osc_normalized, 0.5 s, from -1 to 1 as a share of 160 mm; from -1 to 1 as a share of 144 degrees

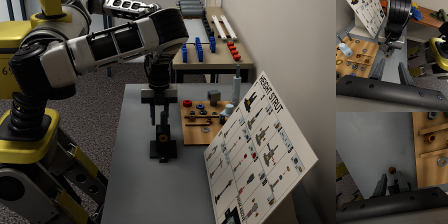R 313 98 44, 0 0 -100, 100 0 0, 28. L 300 244 189, -1 -82 -57, -100 1 0, 37. Base. Camera 308 -1038 669, 3 89 -46, 100 -3 0

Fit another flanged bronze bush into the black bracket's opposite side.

[0.004, -0.001, -0.149, 0.000, 0.000, 0.000, 0.49, 0.000, 0.000, 0.000, 0.000, 0.000, 0.000, 0.34, 0.000, 0.000, 0.000]
